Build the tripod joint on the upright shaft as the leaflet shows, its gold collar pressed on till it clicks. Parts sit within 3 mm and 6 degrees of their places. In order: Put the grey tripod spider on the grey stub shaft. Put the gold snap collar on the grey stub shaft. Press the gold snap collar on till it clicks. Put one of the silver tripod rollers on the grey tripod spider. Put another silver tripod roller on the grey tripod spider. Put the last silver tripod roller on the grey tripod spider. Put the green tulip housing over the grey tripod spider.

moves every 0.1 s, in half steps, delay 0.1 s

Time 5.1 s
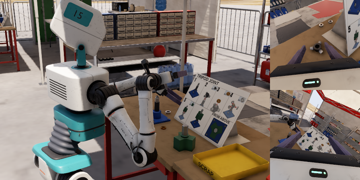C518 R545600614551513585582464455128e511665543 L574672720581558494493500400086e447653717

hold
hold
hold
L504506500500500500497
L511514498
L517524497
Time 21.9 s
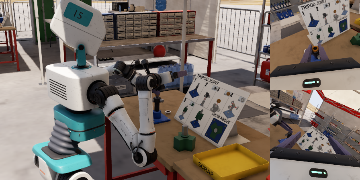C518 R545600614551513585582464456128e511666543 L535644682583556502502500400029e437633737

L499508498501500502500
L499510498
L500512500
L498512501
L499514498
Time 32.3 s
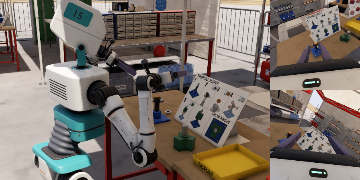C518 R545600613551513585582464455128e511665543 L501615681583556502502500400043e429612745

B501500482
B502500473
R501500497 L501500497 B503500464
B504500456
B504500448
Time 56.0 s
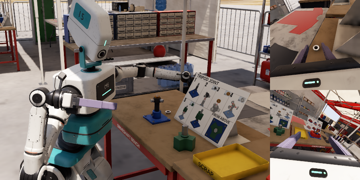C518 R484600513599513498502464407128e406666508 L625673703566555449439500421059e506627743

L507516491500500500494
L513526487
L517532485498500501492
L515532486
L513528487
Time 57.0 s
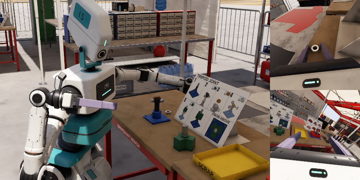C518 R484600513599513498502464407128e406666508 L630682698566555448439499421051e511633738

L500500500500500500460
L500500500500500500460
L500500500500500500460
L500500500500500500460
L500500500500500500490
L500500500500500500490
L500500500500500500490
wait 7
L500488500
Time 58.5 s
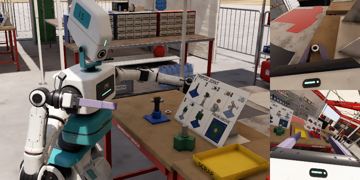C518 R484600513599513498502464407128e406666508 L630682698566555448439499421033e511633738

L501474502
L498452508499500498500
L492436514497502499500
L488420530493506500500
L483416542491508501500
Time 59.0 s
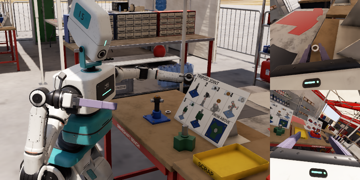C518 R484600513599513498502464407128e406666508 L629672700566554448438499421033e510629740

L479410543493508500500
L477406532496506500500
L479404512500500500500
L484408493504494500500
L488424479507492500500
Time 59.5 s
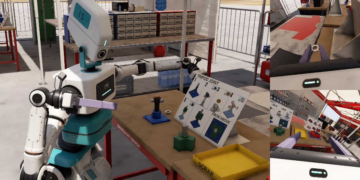C518 R484600513599513498502464407128e406666508 L623648709563552442435495424033e506622743

L491444477509492499500
L497468483
hold
L501498497
hold
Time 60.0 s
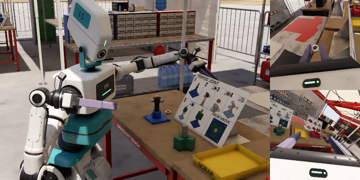C518 R484600513599513498502464407128e406666508 L622635705566555449439500421033e505619744

hold
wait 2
B498500503
B493500512
B486500526
R499498503 L496498505 B478499539
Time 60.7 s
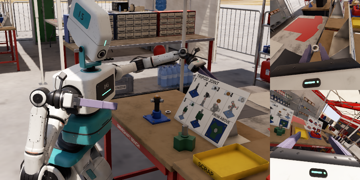C518 R485600514599513499504465407128e407666508 L620635707567555449440500420033e502619746

B471499551
L497498502 B465498560
R498500501 L497498502 B462498567
R500500500 B459497572
L498498501 B458497574
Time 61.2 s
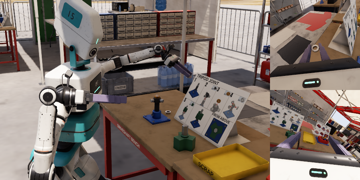C518 R491600531597513519522464409128e415665509 L583635748576554463457500410033e461619762

B458497574
B460497571
B464498565
L502500499 B468498557
B474499547
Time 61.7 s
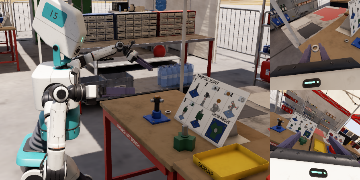C518 R492600555589513544546464419128e426665513 L523635789583554485483500402033e402619769

L503500498 B480499535
R501502497 B488500522
R501502497 L505502497 B495500510
L505502497 B500500508
R500500500 B501500518
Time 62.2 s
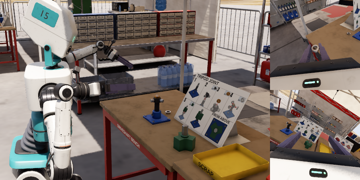C518 R491600565583513555555464425128e431666516 L495635801584554495494500400033e376619767

L498498501 B500500533
R499498503 L495498503 B499500546
B499500556
L498500501 B500500564
B500500570
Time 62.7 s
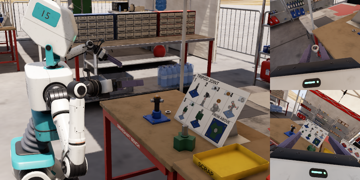C518 R499600580575513565565464433128e445665523 L471635814584554506508500400033e358619765

L498500501 B500500574
R500500500 B500500574
B500500572
B500500567
B500500560
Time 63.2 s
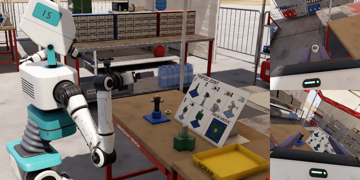C518 R508600613554513583581464453128e471665544 L417635831579554529534500406033e322619753

B500500551
L502500499 B500500540
R499500498 B500500527
L504500500 B500500513
R501500497
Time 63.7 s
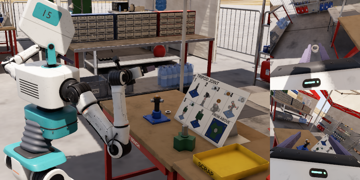C518 R508600636539513591588464468128e484665561 L381635834573554542550500414033e301619740

L504500500
hold
hold
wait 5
L502500499
L511502487504504500500
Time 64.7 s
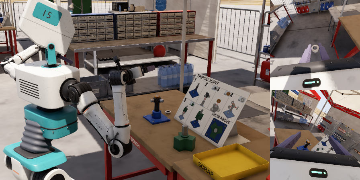C518 R508600636538513591588464468128e485665561 L380635834572554543551500414033e300619740

L525502471509508499500
L543502451516514500500
L561506434523520500500
L568508423527524498500
L569508420527526498500
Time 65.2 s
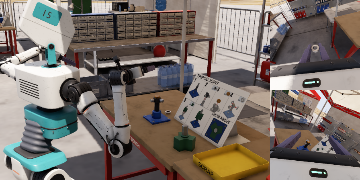C518 R508600636538513591588464468128e485665561 L390636824576549542542510410033e295618736

L571508419525526499500
L572508418525524499500
L571506419527524498500
L571506419527526498500
L572508418526526501500
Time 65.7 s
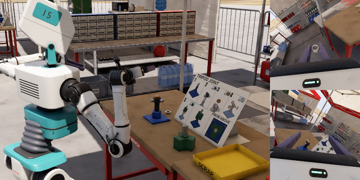C518 R508600636538513591588464468128e485665561 L409638802585539534522534408033e292617733

L572508418526524501500
L571508416527524498500
L571510416527526498500
L570508417527524498500
L570508417527524498500e536518525
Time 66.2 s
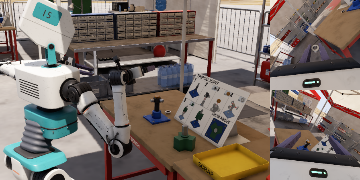C518 R508600636538513591588464468128e485665561 L430641777593531521499558419033e298623737

L570508417525524499500e541522527
L570508417525524499500e548532527
L570512417528524500500e553534527
L570510417528524500500
L569508415527524498500
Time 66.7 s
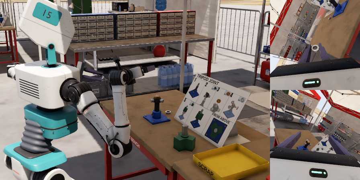C518 R508600636538513591588464468128e485665561 L447643757596527508485575436033e308629743

L567510416527524498500
L567510416528524500500
L568512418526524501500e578522519
L568512418525524499500e581518515
L567510416527524498500e585514510
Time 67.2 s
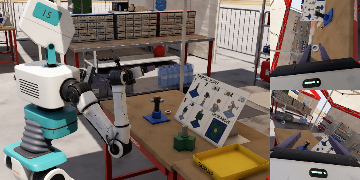C518 R508600636539513591588464468128e485665561 L466646734596526493474589462033e327638749

L567512416528524500500e590506507
L567512416528524500500e591500504
L565512418525524499500e592494499
L565512418525524499500e592490495
L565512418528524500500e593484489
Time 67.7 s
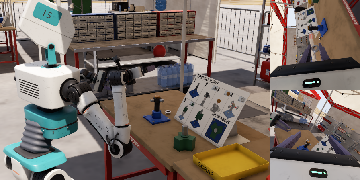C518 R508600636539513591588464468128e485665561 L485649711593529478469595492033e352639751

L566512419528522500500e593478485
L566512419527522498500e594468479
L565514418527524498500e593462473
L564512420526524501500
L564512423526522501500
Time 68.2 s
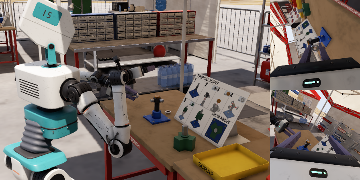C518 R508600636539513591588464468128e485665561 L503653688587535466472593524033e378632746

L560510437522520498500
L554508454518516499500
L540504481509508499500
L528500500
L516498507500500500500
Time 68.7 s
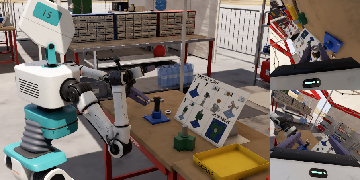C518 R508600636539513591588465468128e485665561 L518656673581542459477587545033e397622735

hold
hold
hold
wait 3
L501500502
L506500503
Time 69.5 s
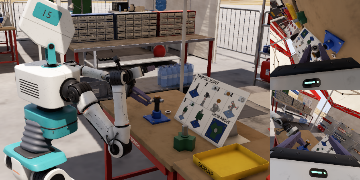C518 R508600636538513591588464468128e485665561 L520655674581542459477587545033e398622734

L509500504500498500500
L512500505
L511498507
L510498506
L510500506501500497500
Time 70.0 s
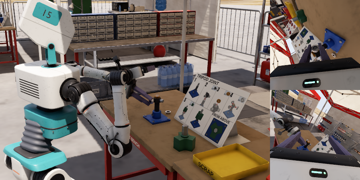C518 R508600636538513591588465468128e485665561 L523655675581542460477586545033e399622733

L510500506
L509500504
hold
hold
L502498503500498500514
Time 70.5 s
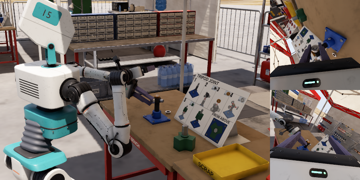C518 R508600636538513591588464468128e485665561 L525655676581542459478587545033e400623732

L502500503500500500500
hold
hold
L502500499
hold
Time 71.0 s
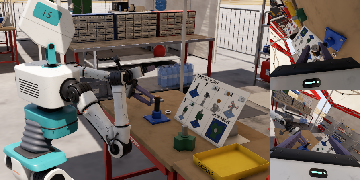C518 R508600636538513591588464468128e485665561 L525655676581542459478587545047e400624732

hold
R501500502 L498500501
R512504512501502502500 L492498502
R526508524500506504500 L484496500
R546514543501510509500 L468490500
R564520557501512513500 L453486502
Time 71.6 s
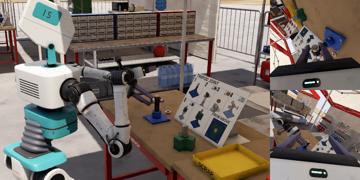C518 R511601639540513591588466466128e484665561 L523655677581542459478587545047e399623733

R574522566501514513500 L442484511497498502500
R576522569503516512500 L439482515491494505500e451482538
R576522569503516512500 L446482523484490509500
R576522569501516513500 L456484531478488513500
R576522569502516515500 L462486538474486515500
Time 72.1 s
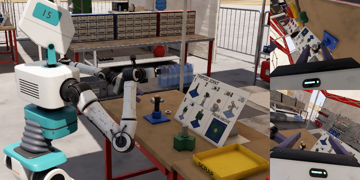C518 R530607656549518585586477455128e490658558 L509650680582542461473588538047e388619742

R574522570504516514496 L467486538472484516500
R562520566503516510500 L469486534476486514500
R551516558502516508500 L472490531479488512500
R541512555502518508486e539472551 L475490529478488510500
R529508557503522505500e538518592 L477490528478488510500
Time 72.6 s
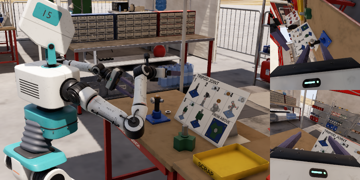C518 R548613674559523578581488443124e501640561 L500647690581544462458590513047e377618748

R518506566504524502500 L475490529481488511500
R511502566503522501484 L477490528483488510500
R506502557503520501500 L478492522484490509500
R504502551503520501500 L482492520484492509500
R503502552503518501485e515476568 L482492520484492509500
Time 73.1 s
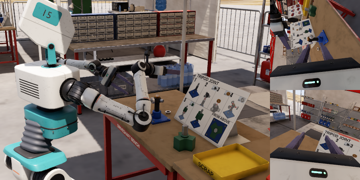C518 R553615691573524565568491427094e508646589 L493644697581545463449586492047e369618751

R500502551501518502500e529420534 L483494519486492508500
R504502542501516502500e529398518 L485492518488492507500
R506504538501516502500e520406523 L484492516488492507500
R508508537502516503500e511420535 L485494518488492507500
R506506545502518503485e502430559 L483494522486492508500
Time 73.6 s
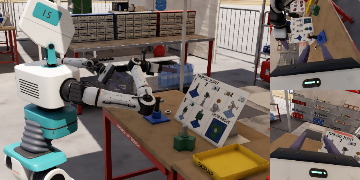C518 R554615704582524552554493416079e514629601 L489642702581546464444579477047e364617752

R507510563502524503500e490434594 L475490529480488509500
R505518571502530503495e476446616 L467488535475484512500e480498502
R498540548502534508500 L465488539472484516500e462494506
R493566516501534513500e471484577 L465486539472484516500e480494505
R490586492500532516500e477480551 L465484539474482515500e462494506
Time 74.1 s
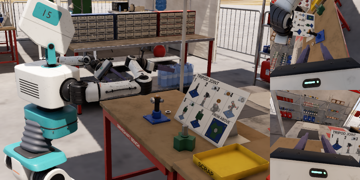C518 R556620718592526530532497405059e510615625 L481639711580548464440566455047e355617754

R488590479502530515500e479482540 L464488537473482514500e459492506
R486596476501530518500e478484538 L465486539471484515500
R485598474502532520500e477492539 L467486538472484516500
R485596474502532520500e474496543 L467484538472484516500
R482596473502532520500e473504541 L465484539474484515500
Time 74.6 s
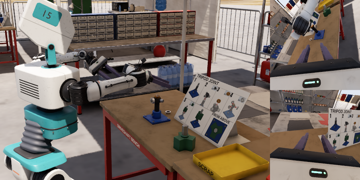C518 R553645713592540503502501400059e504610638 L472635721579550464441542431047e345615754

R482596473501532518500e474526539 L465488539474482515500
R484592477501528518500 L465486539472482516500
R487574482502524515500 L467484538471484515500
R489552486500518512500 L467486535473484514500
R493528492 L473490530479488512500
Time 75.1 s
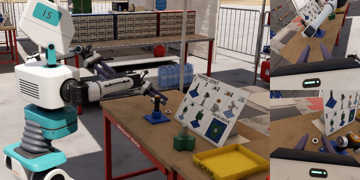C518 R548670706581554478473501404059e496619649 L461631733577552463451511413047e336613754

R497510499501502502500 L483492522486492508500
L492498510493496504500
R500500500 L496500505
L498500501
hold
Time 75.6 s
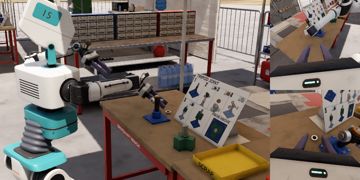C518 R548673706580556476471500404059e496619649 L458630737576553463456501410047e334613753

hold
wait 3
L502500499
hold
hold
R504506500
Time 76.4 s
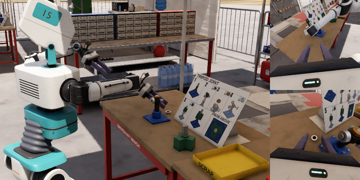C518 R548673706580556476471500404059e496619649 L458630737576553463456501410047e334613754

R510514497500500500494
R515526494
R519534493498500501491
R520534495
R518526494
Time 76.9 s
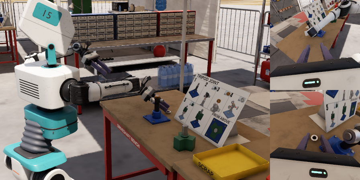C518 R551679705579556475470499404050e496622648 L458630737576553463456501410047e334613754

R511516496
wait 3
R500500500
hold
hold
R500500500500500500460
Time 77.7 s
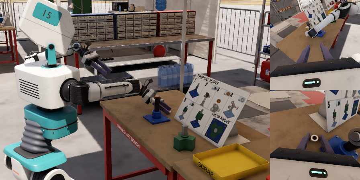C518 R553682704579556475471499404050e496624648 L458630737576553463456501410047e334613754

R500500500500500500460
R500500500500500500460
hold
R500500500500500500466
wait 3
R500490500
R500476500501500502500
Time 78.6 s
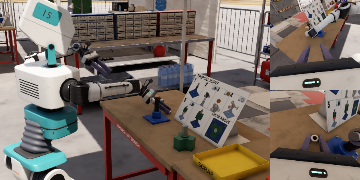C518 R553682704579556475471499404034e496624648 L458630737576553463456501410047e334613754

R498458504502500503500
R494448506506500506500
R489446513511502514500
R484450521518504522500
R480452526521504527500
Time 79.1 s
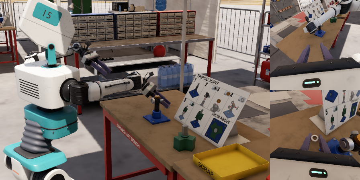C518 R552671706576562478470502404034e498617646 L458630737576553463456501410047e334613754

R479454527521502527500
R480454528521502527500
R482456525523504528500
R493460511523502528500
R507466491521498527500
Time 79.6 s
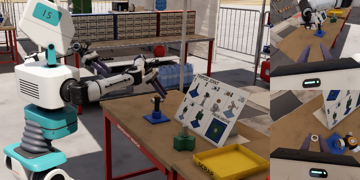C518 R546658713556582491465513407034e499609645 L458630737576553463456501410047e334613754

R526474469522494526500
R538480450522492526500
R546484440523492528500
R546484440522492526500
R545482439522492526500 L500500500
